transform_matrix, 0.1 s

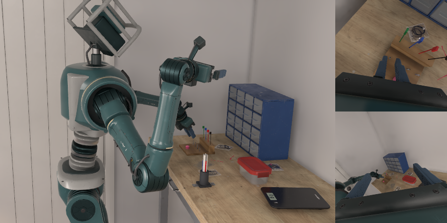R 319 -362 1401, 67 74 -7, 73 -67 -15, 110. L 539 358 949, 54 20 -82, 33 -94 -2, 21. Base. Camera -115 -1514 1576, 26 93 -25, 96 -26 3
right matrix: 0.160 0.726 0.669 0.319 -0.051 -0.670 0.740 -0.362 0.986 -0.153 -0.070 1.401; gripper: 0.110
left matrix: 0.776 0.333 0.535 0.539 0.263 -0.943 0.204 0.358 0.573 -0.018 -0.819 0.949; gripper: 0.021
base: 0.000 0.000 0.000

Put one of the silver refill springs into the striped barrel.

right matrix: 0.160 0.726 0.668 0.319 -0.052 -0.670 0.740 -0.362 0.986 -0.153 -0.070 1.401
left matrix: 0.776 0.333 0.536 0.541 0.264 -0.943 0.204 0.359 0.573 -0.017 -0.819 0.947; gripper: 0.016
